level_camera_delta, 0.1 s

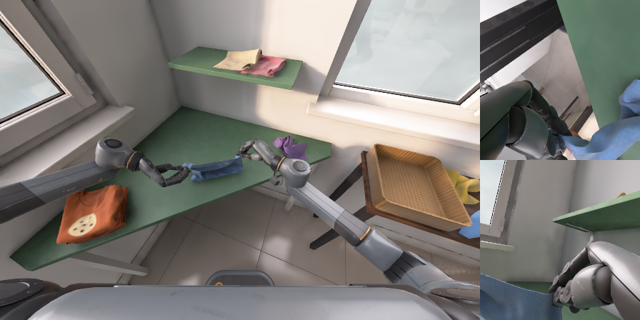R 5 469 414, -76 60 27, -26 -65 71, 0, tips 15 45 124, 24 53 125, 6 53 126, -13 48 121. L -203 473 340, 86 23 46, -31 -48 82, 0, tips 9 -42 122, 23 -44 123, 6 -55 128, -13 -48 121. Base. Head 0 50. Camera 1397, 0 77 64, 100 0 0

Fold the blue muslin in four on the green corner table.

R511522488507502501501t506532485i498482492m500488494r500500500 L510522486508500503500t511474487i499512494m500516491r500500500 B500500500
